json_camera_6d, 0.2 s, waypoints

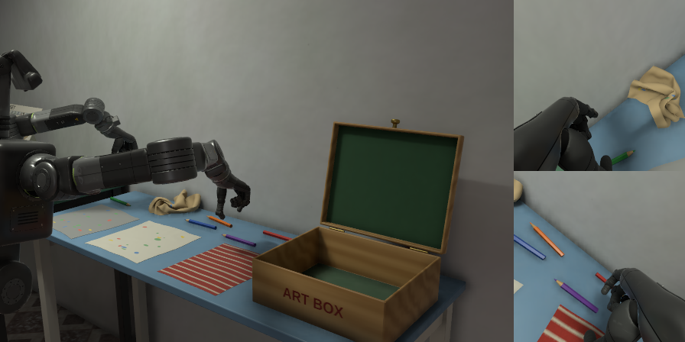R -74 126 1575, 1 97 24, 62 -20 76, 39, tips 16 9 116, 15 83 115, 6 43 75, -10 40 66, -21 39 60. L -468 -33 1942, 1 97 25, -67 19 -71, 44, tips 16 -13 111, 15 -101 125, 6 -44 74, -10 -40 66, -22 -39 59. Base. Camera 615, -1 -97 -25
{"right": {"position": [-0.074, 0.126, 1.575], "rotation": [-0.784, -0.142, 0.605, 0.621, -0.196, 0.759], "gripper": 0.039, "thumb": [0.016, 0.009, 0.116], "index": [0.015, 0.083, 0.115], "middle": [0.006, 0.043, 0.075], "ring": [-0.010, 0.040, 0.066], "little": [-0.021, 0.039, 0.060]}, "left": {"position": [-0.468, -0.033, 1.942], "rotation": [0.739, 0.161, -0.654, -0.674, 0.191, -0.714], "gripper": 0.044, "thumb": [0.016, -0.013, 0.111], "index": [0.015, -0.101, 0.125], "middle": [0.006, -0.044, 0.074], "ring": [-0.010, -0.040, 0.066], "little": [-0.022, -0.039, 0.059]}, "base": [0.000, 0.000, 0.000]}

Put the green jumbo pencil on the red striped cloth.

{"right": {"position": [-0.063, 0.133, 1.607], "rotation": [-0.767, -0.148, 0.624, 0.641, -0.199, 0.741], "gripper": 0.027, "thumb": [0.016, 0.015, 0.108], "index": [0.015, 0.078, 0.108], "middle": [0.007, 0.043, 0.075], "ring": [-0.010, 0.041, 0.066], "little": [-0.020, 0.039, 0.059]}, "left": {"position": [-0.500, 0.009, 1.987], "rotation": [0.753, 0.156, -0.639, -0.657, 0.198, -0.727], "gripper": 0.020, "thumb": [0.017, -0.031, 0.103], "index": [0.015, -0.081, 0.128], "middle": [0.006, -0.044, 0.071], "ring": [-0.010, -0.040, 0.064], "little": [-0.021, -0.040, 0.057]}, "base": [0.000, 0.000, 0.000]}
